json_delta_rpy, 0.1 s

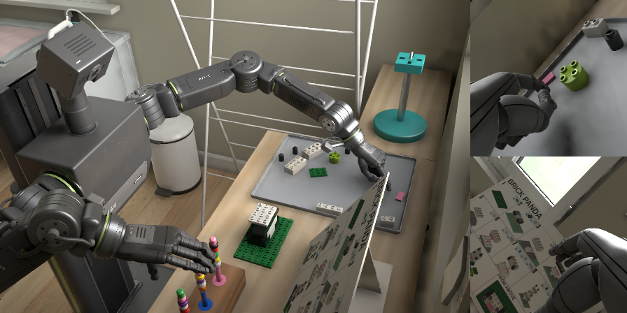R 471 -280 286, 31 14 -94, 85 40 34, 81, tips 13 -10 103, 18 89 104, 3 90 105, -11 90 102, -24 88 86. L 678 330 12, 14 -3 -99, -97 22 -14, 0, tips 28 -65 80, 24 -92 102, 5 -34 53, -8 -31 50, -18 -32 46. Base. Camera 771 -652 854, -36 70 -61, 91 40 -8

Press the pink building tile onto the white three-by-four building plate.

{"right": {"position": {"x": 0.0, "y": 0.3, "z": 0.0}}, "left": {"position": {"x": 9.5, "y": -4.4, "z": 11.1}, "rotation": {"roll": 0.5, "pitch": 1.8, "yaw": 0.5}}}
